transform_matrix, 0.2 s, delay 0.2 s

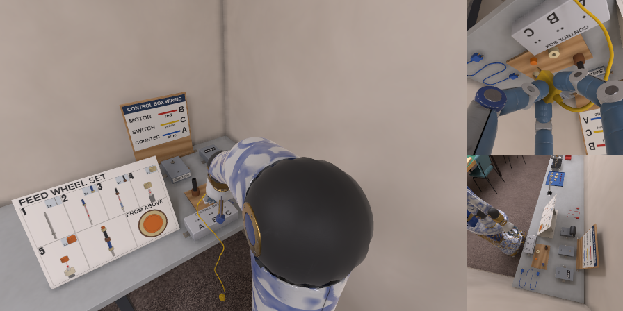R 474 -153 1008, 47 -22 -86, 81 48 32, 12, tips 0 -5 144, 17 8 145, -16 8 146. Base. Head -33 35. Camera 14 102 1527, 69 -45 -57, -55 -83 0
matrix: -0.344 0.813 0.470 0.474 0.848 0.484 -0.217 -0.153 -0.404 0.323 -0.856 1.008; gripper: 0.012; thumb: 0.000 -0.005 0.144; index: 0.017 0.008 0.145; middle: -0.016 0.008 0.146
base: 0.000 0.000 0.000
head: -0.584 0.604

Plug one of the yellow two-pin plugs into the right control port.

matrix: -0.092 0.776 0.624 0.529 0.980 0.182 -0.082 -0.197 -0.177 0.604 -0.777 1.017; gripper: 0.000; thumb: 0.000 -0.003 0.143; index: -0.012 0.002 0.128; middle: 0.013 0.001 0.128
